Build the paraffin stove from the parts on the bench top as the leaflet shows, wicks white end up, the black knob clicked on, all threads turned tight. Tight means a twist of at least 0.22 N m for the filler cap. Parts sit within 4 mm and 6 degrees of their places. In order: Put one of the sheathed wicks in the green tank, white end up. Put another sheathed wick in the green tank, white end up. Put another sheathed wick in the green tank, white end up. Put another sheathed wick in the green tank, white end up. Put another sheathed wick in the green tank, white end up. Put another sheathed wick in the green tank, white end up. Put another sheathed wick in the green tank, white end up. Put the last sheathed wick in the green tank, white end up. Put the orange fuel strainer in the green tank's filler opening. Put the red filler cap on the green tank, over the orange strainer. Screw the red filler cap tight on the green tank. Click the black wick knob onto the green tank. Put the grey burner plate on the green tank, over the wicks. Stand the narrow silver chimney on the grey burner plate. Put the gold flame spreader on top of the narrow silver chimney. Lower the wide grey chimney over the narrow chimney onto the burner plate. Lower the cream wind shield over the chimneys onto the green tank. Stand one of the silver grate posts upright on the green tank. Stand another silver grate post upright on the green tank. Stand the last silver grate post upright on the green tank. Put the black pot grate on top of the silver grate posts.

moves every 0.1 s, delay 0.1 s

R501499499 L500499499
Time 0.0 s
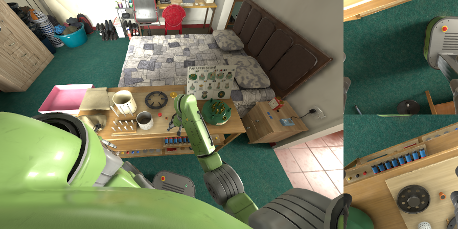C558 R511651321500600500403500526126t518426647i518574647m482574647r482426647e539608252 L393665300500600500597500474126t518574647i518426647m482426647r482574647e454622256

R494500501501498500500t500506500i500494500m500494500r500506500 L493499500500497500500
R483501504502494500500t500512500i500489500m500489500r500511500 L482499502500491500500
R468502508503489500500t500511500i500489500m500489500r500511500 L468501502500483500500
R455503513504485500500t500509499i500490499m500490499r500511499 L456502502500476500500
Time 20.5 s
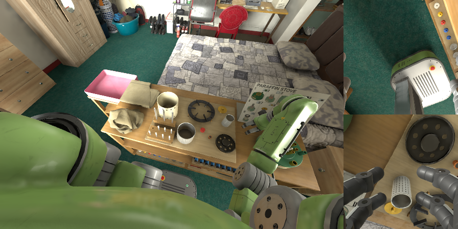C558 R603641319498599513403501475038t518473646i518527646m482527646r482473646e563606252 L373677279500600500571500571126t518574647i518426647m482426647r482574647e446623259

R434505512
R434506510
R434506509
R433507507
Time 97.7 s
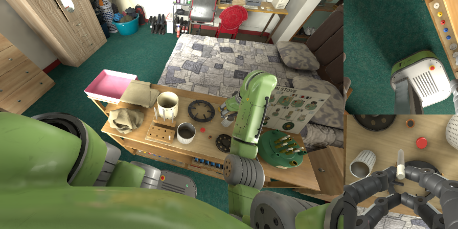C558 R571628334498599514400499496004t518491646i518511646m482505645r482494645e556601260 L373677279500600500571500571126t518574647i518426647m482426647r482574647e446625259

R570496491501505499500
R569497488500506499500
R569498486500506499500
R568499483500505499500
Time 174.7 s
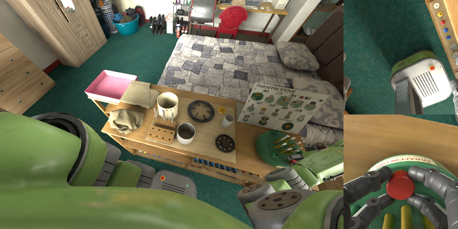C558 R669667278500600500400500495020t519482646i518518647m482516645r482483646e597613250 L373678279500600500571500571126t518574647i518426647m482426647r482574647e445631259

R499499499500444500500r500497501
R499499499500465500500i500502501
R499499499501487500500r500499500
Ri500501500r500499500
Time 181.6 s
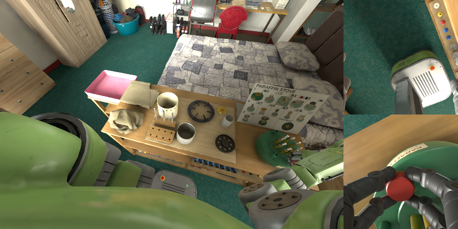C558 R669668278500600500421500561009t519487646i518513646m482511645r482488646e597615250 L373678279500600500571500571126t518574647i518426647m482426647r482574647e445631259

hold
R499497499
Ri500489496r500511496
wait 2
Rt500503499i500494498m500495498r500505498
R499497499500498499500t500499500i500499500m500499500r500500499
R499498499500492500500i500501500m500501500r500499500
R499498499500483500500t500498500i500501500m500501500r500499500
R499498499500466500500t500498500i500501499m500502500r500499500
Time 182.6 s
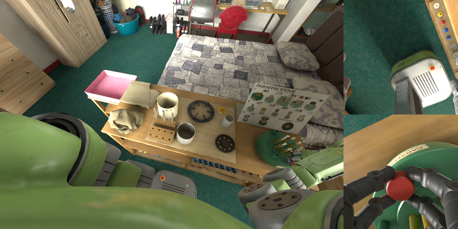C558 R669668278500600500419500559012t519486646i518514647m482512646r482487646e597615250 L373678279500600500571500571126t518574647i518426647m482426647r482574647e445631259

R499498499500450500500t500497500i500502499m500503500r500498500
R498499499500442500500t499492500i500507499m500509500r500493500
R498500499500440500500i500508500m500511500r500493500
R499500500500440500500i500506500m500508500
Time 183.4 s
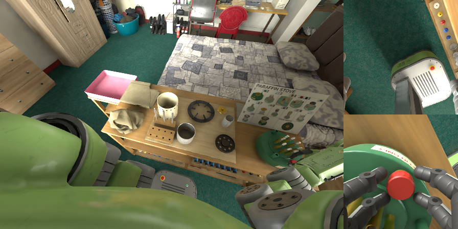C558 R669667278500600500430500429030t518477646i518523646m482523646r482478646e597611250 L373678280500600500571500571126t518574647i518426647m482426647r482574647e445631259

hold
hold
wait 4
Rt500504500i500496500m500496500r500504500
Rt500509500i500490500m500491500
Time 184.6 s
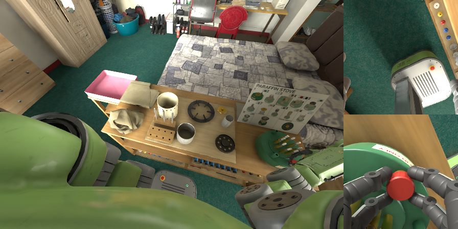C558 R669668278500600500431500428017t518483646i518516646m482516646r482483646e597611250 L373678280500600500571500571126t518574647i518426647m482426647r482574647e445631259

Rt500502499i500496499m500498499r500502499
Rt500506499i500491498m500494498r500505498
R499500500501511500500t500504499i500493498m500496498r500503498
R499499500501531500500t500504499r500503499
R499499500500545500500t500504499i500494498m500496499r500503499
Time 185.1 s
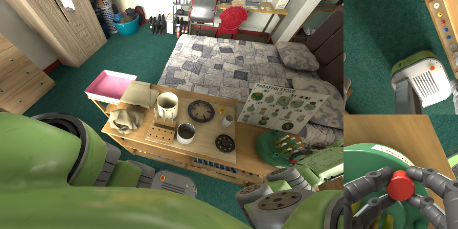C558 R669668278500600500427500432013t518485646i518514646m482513645r482487645e597611250 L373678280500600500571500571126t518574647i518426647m482426647r482574647e445631259

R499499500500549500500t500505498i500493497m500495498r500505498
R499499500500549500500t500506498i500491497m500493498r500506498
R500499500500550500500t500506497i500490496m500493497r500507497
R499499500500550500500t500507497i500490496m500492497r500508497
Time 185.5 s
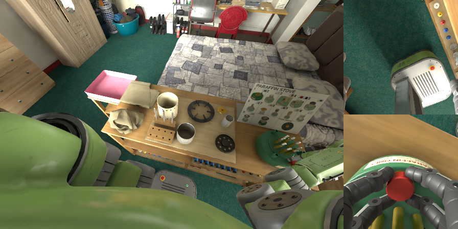C558 R669668278500600500400500494012t519485646i518513646m482512645r482487645e597613250 L373678280500600500571500571126t518574647i518426647m482426647r482574647e445631259

R499498499500549500500t500507497i500489496m500492497r500509497
R499498499500539500500t500508497i500489496m500491497
R499498499500519500500
Rt499506498i500491497m500494498r500508497
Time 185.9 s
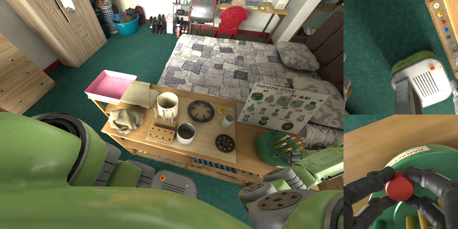C558 R669668278500600500418500558010t519486645i518512645m482511645r482488645e597615250 L373678279500600500571500571126t518574647i518426647m482426647r482574647e445631259

Rt499504499i500493498m500496499r500506498
hold
Rt500505498
Rt500504499i500494498r500505499
Rt500501499i500498499m500498499r500502499
R499499499500498499500t500499500i500501500m500501500r500499500
R499499499500492499500t500499500i500501500
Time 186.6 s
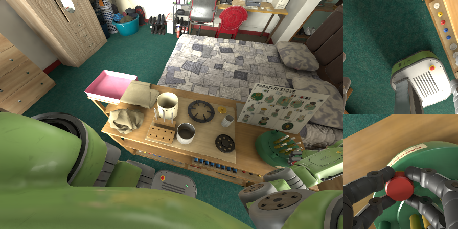C558 R669668278500600500421500561012t519485646i518513646m482512646r482487646e597615250 L373678279500600500571500571126t518574647i518426647m482426647r482574647e445631259

R499499499500483500500t500498500i500502500m500502500r500498500
R499499499500466500500t500497500i500502500m500503500r500498500
R499499499500450500500t499493500i500507500m500508500r500494500
R499500499500442500500t499492501i500508500m500510501r500493501
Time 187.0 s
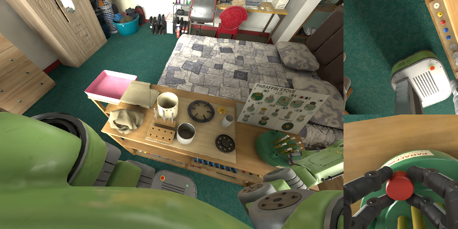C558 R669668278500600500407500537016t519483646i518516646m482513646r482484646e597614250 L373678279500600500571500571126t518574647i518426647m482426647r482574647e445631259

R499500499500440500500t500496501i500506500r500495501
R499499499500440500500t500499500m500504500
R499499499500445500500m500501500r500499500
R499499500500465500500r500499500
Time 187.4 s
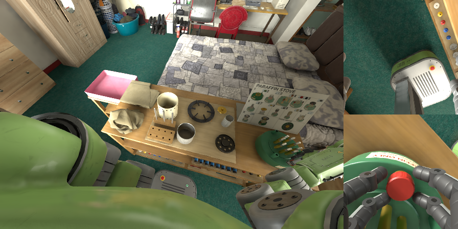C558 R669668278500600500417500444029t518477647i518523646m482523646r482479647e597612250 L373678280500600500571500571126t518574647i518426647m482426647r482574647e445631259

hold
hold
hold
Rt500504500i500495500m500495500r500505500
Rm500491500
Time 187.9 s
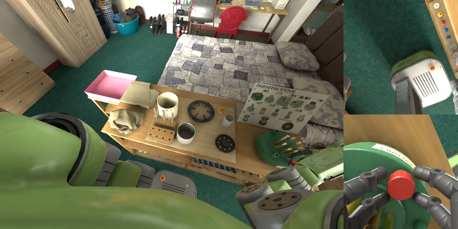C558 R669668278500600500431500428029t518478646i518523646m482523646r482478647e597611250 L373678280500600500571500571126t518574647i518426647m482426647r482574647e445631259

Rt500504500m500496500r500505500
Rt500504500i500495500m500496500r500505500
Rt500504500i500495500m500497500r500504500
Rt500502500i500499500m500499500r500501500
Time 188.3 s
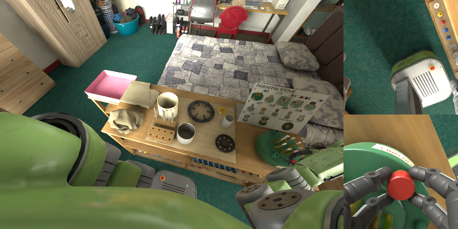C558 R669668278500600500430500428019t518483646i518518646m482517646r482483647e597611250 L373678280500600500571500571126t518574647i518426647m482426647r482574647e445631259

Rt500502499i500495498m500496499r500505498
Rt500503499i500494498m500496498r500505498
R499500499500510500500t500504499i500493498m500494498r500506498
R499499499500530500500t500504499
R499499499500544500500t500505498i500493497m500494498r500506498
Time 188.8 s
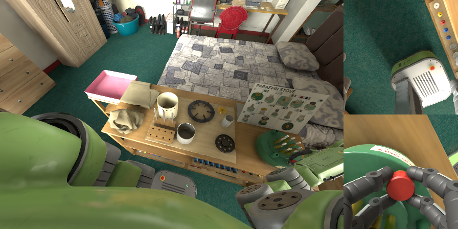C558 R669668278500600500423500436014t518484646i518514646m482513645r482488646e597611250 L373678280500600500571500571126t518574647i518426647m482426647r482574647e445631259

R500499499500549500500t500506498m500494498r500507498
R499499499500550500500t500507497i500492497m500493497r500508497
R499499499500550499500t500508497i500490497m500491497r500509497
R499499499500550500500t500509497i500489496m500490497r500510496
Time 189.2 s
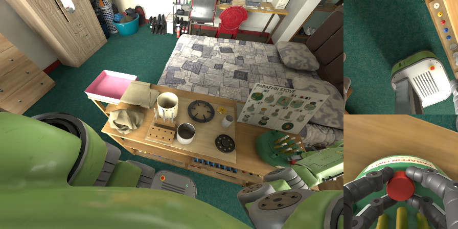C558 R669668278500600500400500503013t518485646i518514646m482512645r482488646e597613250 L373678279500600500571500571126t518574647i518426647m482426647r482574647e445631259

R499498499501549500500
R499498499500538500500m500492497
R498499499500519500500
hold
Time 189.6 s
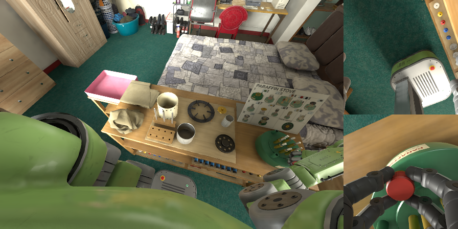C558 R669668278500600500420500560012t519486646i518513646m482511646r482489646e597615250 L373678279500600500571500571126t518574647i518426647m482426647r482574647e445631259

Rt500505498i500494498m500496498r500506498
R498498499500500500500t500506497i500492497m500495497r500507497
Rt500503499i500496499m500497499r500504499
R498499499500499500500t500501500i500499500m500499500r500501500
R498499499500494500500t500499500i500501500m500501500r500499500
R498499499500488500500t500499500i500501500m500501500r500499500
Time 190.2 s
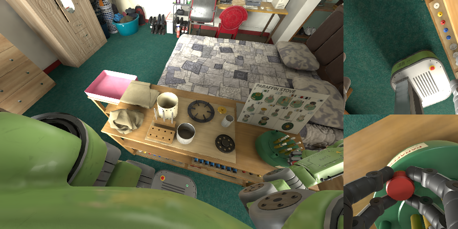C558 R669668278500600500421500561014t519484647i518514646m482512646r482488646e597616250 L373678279500600500571500571126t518574647i518426647m482426647r482574647e445631259

R498499499500475500500t500498500i500502500m500502500r500498500
R499499499500457500500t500497500i500503499m500503500r500498499
R499499499500444500500t500494500i500506500m500509500r500493499
R499499499500440500500i500506500r500493500
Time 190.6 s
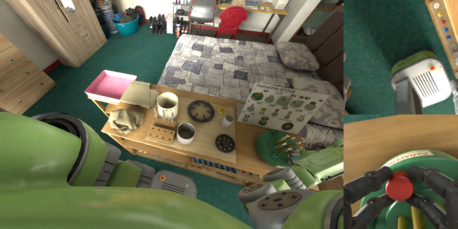C558 R669668278500600500404500528018t519482647i518517646m482514646r482485646e597615250 L373678280500600500571500571126t518574647i518426647m482426647r482574647e445631259

R499500499500440500500m500507501
R499499500500440500500m500503501
R500499499500453499500
R500499499500477499500
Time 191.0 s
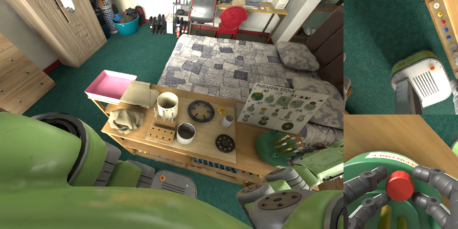C558 R669668278500600500418500443029t519477647i518522646m482522646r482478646e597612250 L373678280500600500571500571126t518574647i518426647m482426647r482574647e445631259

hold
hold
hold
R499499500500500500500t500505500i500495500m500495500r500504500
hold
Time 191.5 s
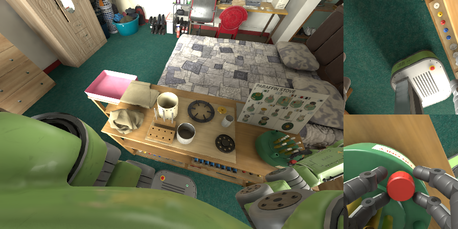C558 R669668278500600500431500428029t519477647i518522646m482523647r482478646e597612250 L373678280500600500571500571126t518574647i518426647m482426647r482574647e445631259

R499499499t500505500m500495500r500504500
Rt500505500i500495500m500495500r500504500
Rt500504500i500495500m500495500r500504500
Rt500501500r500504500
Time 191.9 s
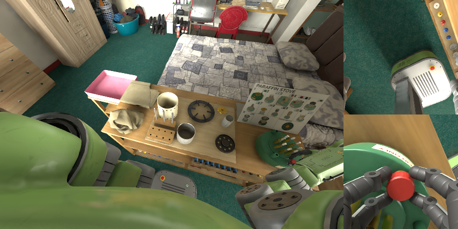C558 R669668278500600500431500428018t519483647i518517646m482517647r482482646e597612250 L373678280500600500571500571126t518574647i518426647m482426647r482574647e445631259

Rt500503498i500496498m500496498r500503498
Rt500504498i500495498m500495498r500504498
R499499500500511500500
R499499500500530500500t500505498i500495498m500496498r500504499
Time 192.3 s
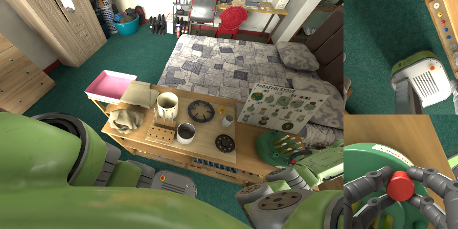C558 R669668278500600500431500428014t519485646i518515646m482513646r482486645e597612250 L373678280500600500571500571126t518574647i518426647m482426647r482574647e445631259

R499499500501544500500t500505498i500493497m500494497r500505498
R499499499501549500500t500506498m500493497r500505498
R499498499500550500500i500492497m500492497r500506498
R499498500500550500500t499507497i500491496m500491496r500508497
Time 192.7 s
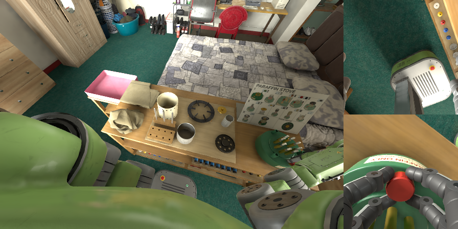C558 R669668278500600500403500476011t519486646i518513645m482512645r482487645e597614250 L373678280500600500571500571126t518574647i518426647m482426647r482574647e445631259

R499498500500550500500i500490496
R499498499500549500500t499508497m500491496r500509496
R499498499500538500500m500491497r500509497
R499498499500519500500
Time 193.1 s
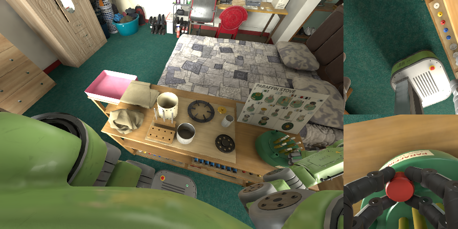C558 R669668278500600500412500547010t519487645i518512645m482511645r482488645e597615251 L373678280500600500571500571126t518574647i518426647m482426647r482574647e445631259

Rt500506498i500492498m500493498r500507498
Rt500504498i500494498m500494498r500505498
R499498499501500500500
hold
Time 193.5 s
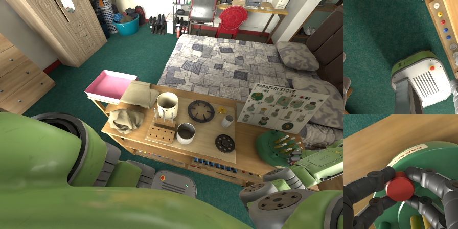C558 R669668278500600500421500561010t519487646i518513646m482511645r482488645e597616250 L373678279500600500571500571126t518574647i518426647m482426647r482574647e445631259

Rt500505499
Rt500503499i500497499m500497499r500503499
R499498499500499500500t499500500i500499500m500499500r500501500
R499498499500495500500t500499500i500501500m500501500r500499500
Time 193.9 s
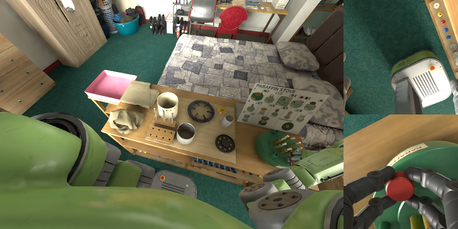C558 R669668278500600501421500561011t519486646i518513646m482512645r482488645e597616250 L373678279500600500571500571126t518574647i518426647m482426647r482574647e445631259

R499498499500489500500t500498500i500502500m500502500r500498500
R499499499500475499500t500498500m500502500r500498500
R499499499500457499500t500497500i500502500m500503500r500497500
R498499499499445500500t499493500i500506500m500509500r500494500
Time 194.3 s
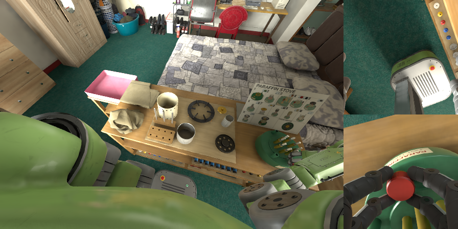C558 R669668278500600500411500545016t519484646i518516646m482513646r482485646e597615250 L373678279500600500571500571126t518574647i518426647m482426647r482574647e445631259

R498499499499441500500t499493500i500508500m500511501r500494501
R499499499500440500500t500496500i500506500r500495501
R499499500500440500500i500502501m500503501
R500499500500453500500
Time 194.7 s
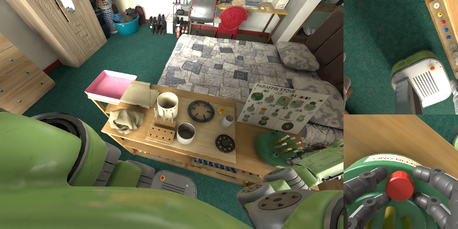C558 R669668278500600500412500453030t519477646i518523646m482523646r482479646e597613250 L373678280500600500571500571126t518574647i518426647m482426647r482574647e445631259

R499500499500477500500i500499500r500499500
hold
Rr500499500
hold
